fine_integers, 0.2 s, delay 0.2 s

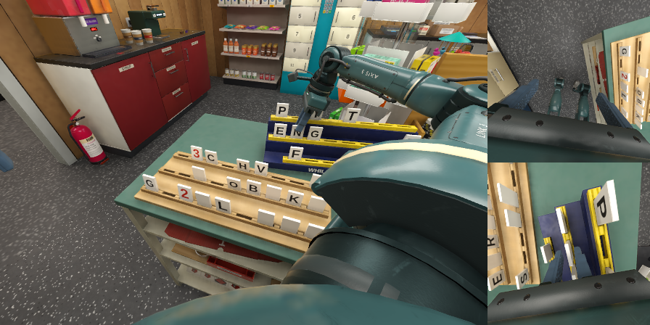R 375 -577 140, 20 15 -97, 61 -80 1, 22. L 448 106 307, 0 0 -100, 0 -100 0, 110. Base. Head -43 41. Camera 91 -57 472, 55 -51 -66, -68 -73 0
37506,-57745,14046,-28844,-9733,-3730,2206,44778,10645,30659,31413,-13,17,11000,0,0,0,-7504,7224

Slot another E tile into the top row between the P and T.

38804,-54082,18595,-29071,-9476,-3337,2206,44779,10641,30661,31413,-14,19,11000,-14,11,-3,-7501,7224
